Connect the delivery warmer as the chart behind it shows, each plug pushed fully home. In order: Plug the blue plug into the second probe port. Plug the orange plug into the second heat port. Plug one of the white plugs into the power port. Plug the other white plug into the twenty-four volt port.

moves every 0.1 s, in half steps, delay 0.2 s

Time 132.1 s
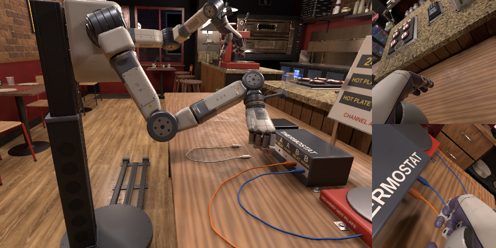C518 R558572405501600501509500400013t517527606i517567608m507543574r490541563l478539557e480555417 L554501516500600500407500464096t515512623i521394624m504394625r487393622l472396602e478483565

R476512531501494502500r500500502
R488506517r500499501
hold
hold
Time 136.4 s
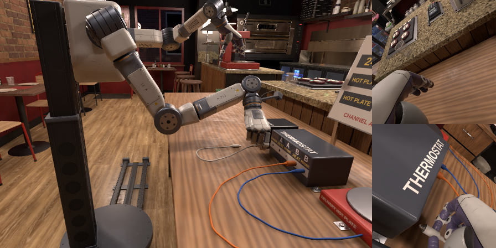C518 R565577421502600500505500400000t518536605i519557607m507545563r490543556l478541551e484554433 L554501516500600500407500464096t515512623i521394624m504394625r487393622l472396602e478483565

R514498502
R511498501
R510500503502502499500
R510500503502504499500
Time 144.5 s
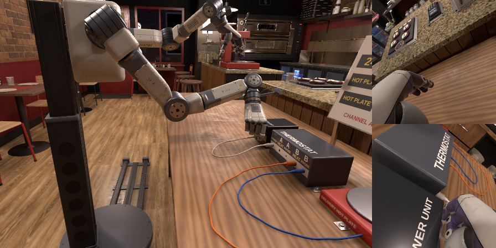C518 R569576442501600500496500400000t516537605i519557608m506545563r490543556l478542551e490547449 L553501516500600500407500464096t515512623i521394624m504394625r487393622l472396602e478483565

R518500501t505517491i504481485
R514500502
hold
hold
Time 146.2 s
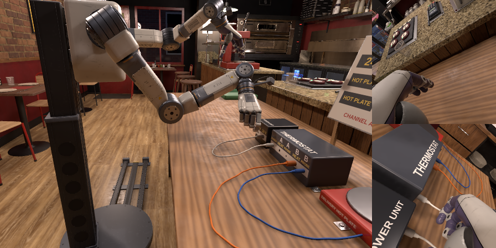C518 R561566441505600501503501400023t516521607i516574607m506543573r490541563l479539556e484550453 L554501516500600500407500464096t515512623i521394624m504394625r487393622l472396602e478483565

R427454491500474490500e438530493
R435458492501474492500r500499501e447524494
R451468493501480494500r500499501e462516494
R468478498500486497500e476510496
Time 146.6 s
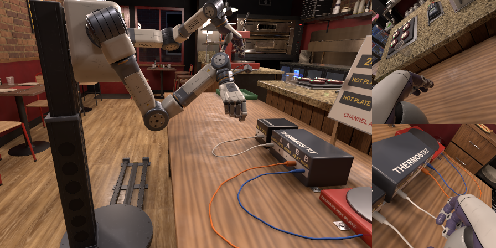C518 R546555439512599503523500403023t516521606i517573607m506543574r490541565l478539559e470557452 L554501516500600500407500464096t515512623i521394624m504394625r487393622l472396602e478483565

R484490500e489504499
R494498499500498500500
hold
R500500500
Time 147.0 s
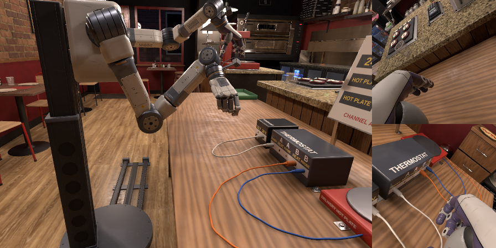C518 R540552438514599504531500405023t516521606i517573607m506544574r490540566l478539559e465559452 L554501516500600500407500464096t515512623i521394624m504394625r487393622l472396602e478483565

hold
hold
hold
hold
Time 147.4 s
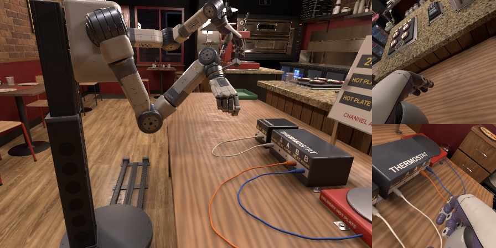C518 R540552438514599504531500405023t516521606i517573607m506544574r490540566l478539559e464559452 L554501516500600500407500464096t515512623i521394624m504394625r487393622l472396602e478483565

hold
hold
hold
hold
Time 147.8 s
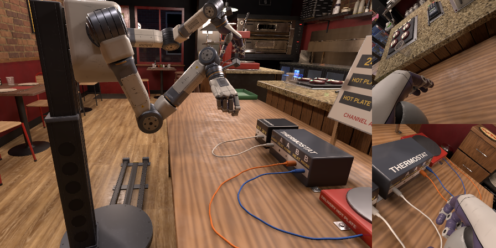C518 R540552438514599504531500405023t516521606i517573607m506544574r490540566l478539559e464559452 L554501516500600500407500464096t515512623i521394624m504394625r487393622l472396602e478483565

done
